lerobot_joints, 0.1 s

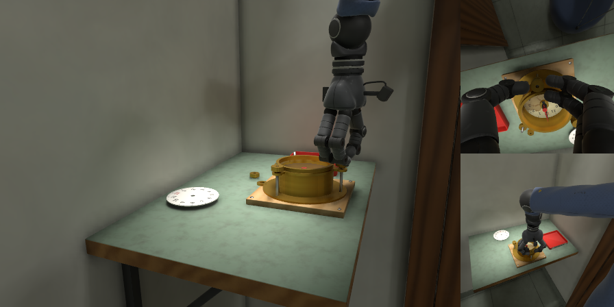R joints 130 28 -116 121 -67 26 62, 625 -74 87, 0 0 -100, -48 88 0, 26, tips 0 -25 159, 15 23 160, -15 23 160. Torso joints 450. Base. Camera 41 374 279, 92 -31 -23, -33 -94 -3
{"j1.pos": 129.6, "j2.pos": 27.6, "j3.pos": -115.8, "j4.pos": 121.0, "j5.pos": -67.1, "j6.pos": 26.2, "j7.pos": 62.3, "grip.pos": 17, "thumb_x.pos": 0.0, "thumb_y.pos": -24.8, "thumb_z.pos": 158.8, "index_x.pos": 15.2, "index_y.pos": 23.3, "index_z.pos": 160.5, "middle_x.pos": -15.2, "middle_y.pos": 23.4, "middle_z.pos": 160.3, "t1.pos": 450.2, "forward.pos": 0.0, "left.pos": 0.0, "turn_left.pos": 0.0}

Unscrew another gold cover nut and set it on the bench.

{"j1.pos": 128.4, "j2.pos": 28.0, "j3.pos": -114.2, "j4.pos": 120.9, "j5.pos": -68.7, "j6.pos": 25.8, "j7.pos": 87.0, "grip.pos": 17, "thumb_x.pos": 0.0, "thumb_y.pos": -24.7, "thumb_z.pos": 158.8, "index_x.pos": 15.2, "index_y.pos": 24.1, "index_z.pos": 160.4, "middle_x.pos": -15.2, "middle_y.pos": 23.5, "middle_z.pos": 160.2, "t1.pos": 449.8, "forward.pos": 0.0, "left.pos": -0.1, "turn_left.pos": 0.0}
